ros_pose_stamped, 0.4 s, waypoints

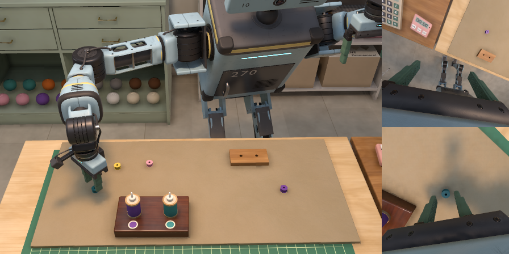R 459 -602 49, -1 -1 -100, -81 -58 1, 40. L 422 181 360, 0 0 -100, 0 -100 0, 110. Base. Camera 1319 -475 996, -73 14 -67, 19 98 0
right_pose: {position: {x: 0.4590, y: -0.6019, z: 0.0495}, orientation: {x: 0.889, y: -0.457, z: -0.002, w: 0.005}}
right_gripper: {position: 0.0396}
left_pose: {position: {x: 0.4224, y: 0.1808, z: 0.3604}, orientation: {x: 1.000, y: 0.001, z: -0.001, w: 0.000}}
left_gripper: {position: 0.1100}
base: {forward: 0.0000, left: 0.0000, turn_left: 0.000}

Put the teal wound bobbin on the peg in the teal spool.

right_pose: {position: {x: 0.4573, y: -0.6005, z: 0.0238}, orientation: {x: 0.888, y: -0.460, z: -0.001, w: 0.005}}
left_pose: {position: {x: 0.4223, y: 0.1810, z: 0.3602}, orientation: {x: 1.000, y: 0.001, z: -0.001, w: 0.000}}
base: {forward: 0.0000, left: -0.0001, turn_left: 0.000}
